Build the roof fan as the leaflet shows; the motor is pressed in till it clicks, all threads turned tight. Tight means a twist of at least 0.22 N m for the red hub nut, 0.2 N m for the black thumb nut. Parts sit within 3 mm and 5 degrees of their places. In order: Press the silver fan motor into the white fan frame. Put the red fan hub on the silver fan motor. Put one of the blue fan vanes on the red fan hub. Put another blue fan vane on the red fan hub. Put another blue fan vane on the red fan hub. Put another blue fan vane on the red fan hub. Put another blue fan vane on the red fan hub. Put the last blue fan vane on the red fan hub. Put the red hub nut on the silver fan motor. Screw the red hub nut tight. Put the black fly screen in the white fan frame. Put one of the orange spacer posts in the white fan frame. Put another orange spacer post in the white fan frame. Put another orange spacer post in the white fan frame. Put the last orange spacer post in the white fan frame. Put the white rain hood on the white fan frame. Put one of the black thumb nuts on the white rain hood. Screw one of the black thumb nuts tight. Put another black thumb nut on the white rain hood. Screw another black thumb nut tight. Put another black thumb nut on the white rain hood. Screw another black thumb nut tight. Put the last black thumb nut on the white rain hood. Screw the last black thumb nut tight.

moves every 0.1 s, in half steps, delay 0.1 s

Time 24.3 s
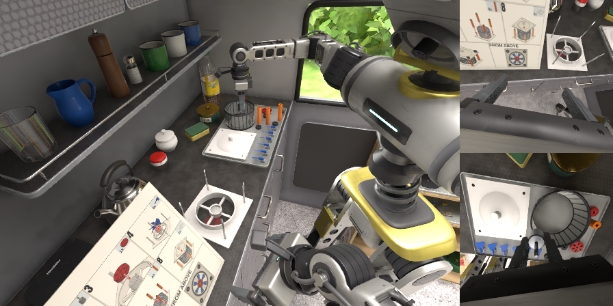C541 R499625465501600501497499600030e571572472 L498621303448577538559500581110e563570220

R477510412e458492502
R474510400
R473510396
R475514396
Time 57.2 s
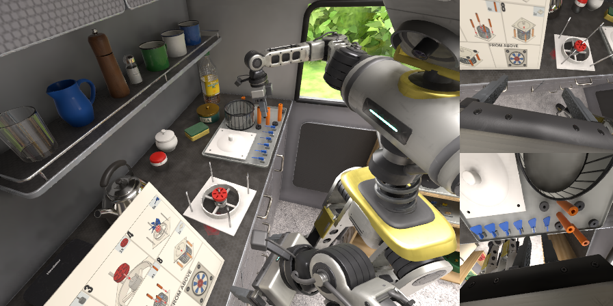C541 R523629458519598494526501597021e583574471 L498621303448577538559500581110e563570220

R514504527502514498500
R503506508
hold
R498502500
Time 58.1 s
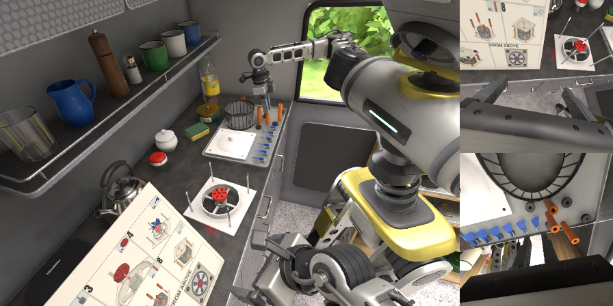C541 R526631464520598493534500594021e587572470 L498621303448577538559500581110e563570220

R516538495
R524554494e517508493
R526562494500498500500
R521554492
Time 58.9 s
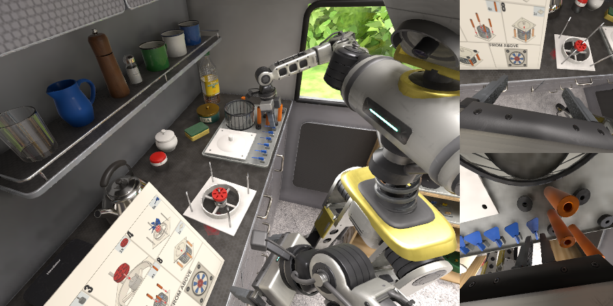C541 R532648461520598493534500594015e590572469 L498622303448577538559500581110e563570220

R502504500
hold
R500500500500500500484
hold
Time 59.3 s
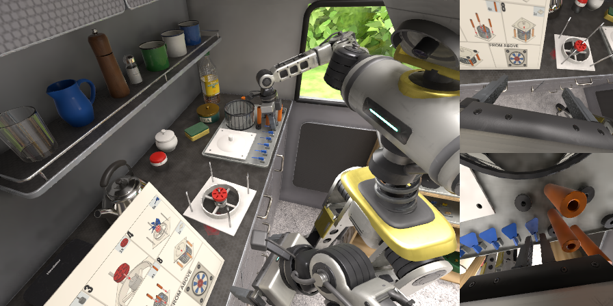C541 R533649461520598493534500594015e591572469 L498622303448577538559500581110e563570220

hold
hold
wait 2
R500486500
R500472500e508500497
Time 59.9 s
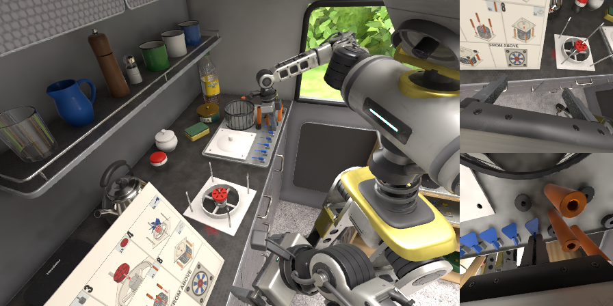C541 R533649461520598493534500594003e591572469 L498622303448577538559500581110e563570220

R500460500e514504495
R498450498500498500500
R487440483500492500500
R473440464500484500500
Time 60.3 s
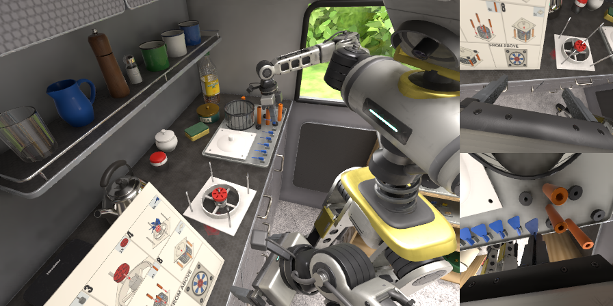C541 R533639461519598493532500595003e593572468 L498621303448577538559500581110e563570220

R455460440500474500500
R441486423500466498500e414494525
R437496415500462498500e396494523
R437496413498462500500
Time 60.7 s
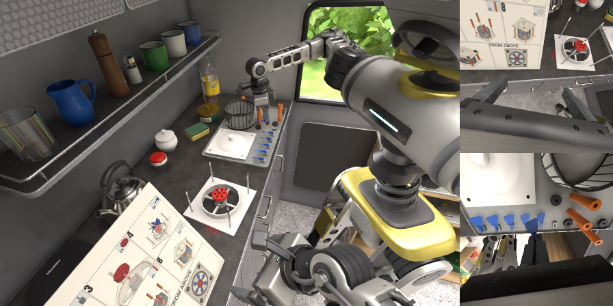C541 R522632447521598498511499599003e581570471 L498621303448577538559500581110e563570220

R440496411498462500500
R442494410498462500500
R442492410498462502500
R444490408498462502500
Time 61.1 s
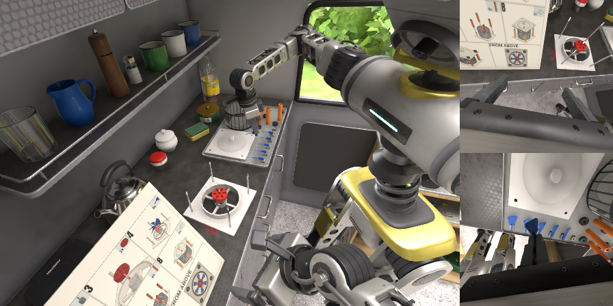C541 R509631427521598504482500598003e555566472 L498622303448577538559500581110e563570220

R446490406500462500500
R448488406500462500500
R448488406498462500500e392474435
R448488406498462500500e399474424
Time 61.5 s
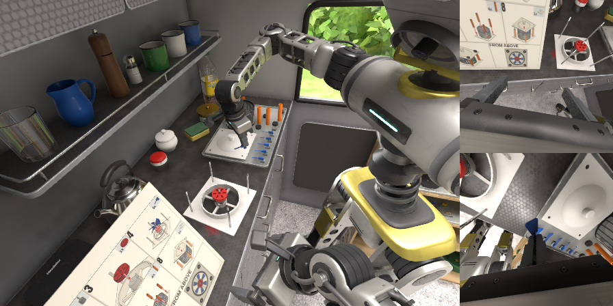C541 R498629406519598510455500589003e528560463 L498622303448577538559500581110e563570220

R448488406500462500500e409476417
R448488406500462502500
R450488410498464502500
R455490417498466500500
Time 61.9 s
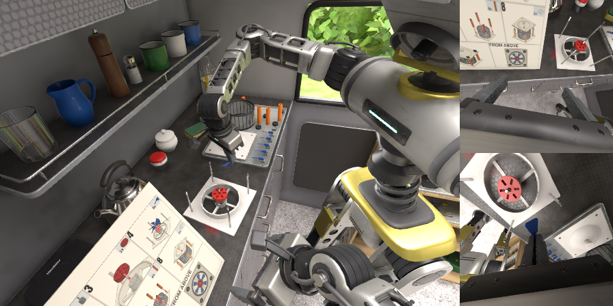C541 R487626386515598515431500573003e508555444 L498622303448577538559500581110e563570220

R462496433500472500500
R469500444500478500500
R465506441498476502500
R462512433498472502500
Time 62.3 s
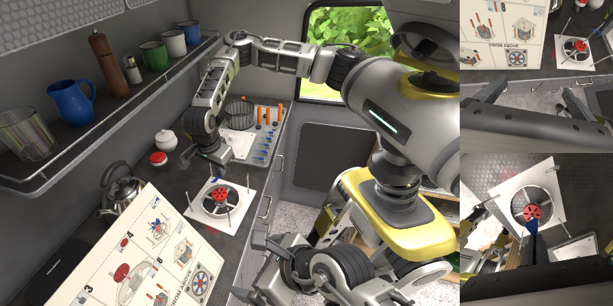C541 R479625371512598517418500557003e498555428 L498621303448577538559500581110e563570220

R469524444500478500500e476510434
R479532466500486500500
R491528487
R498516496
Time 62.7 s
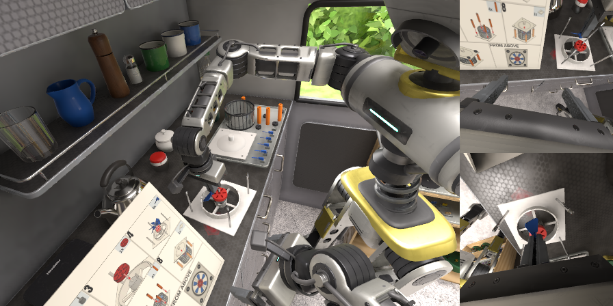C541 R473631360510598519410500544003e494557415 L498622303448577538559500581110e563570220

hold
hold
R500500502
hold
hold
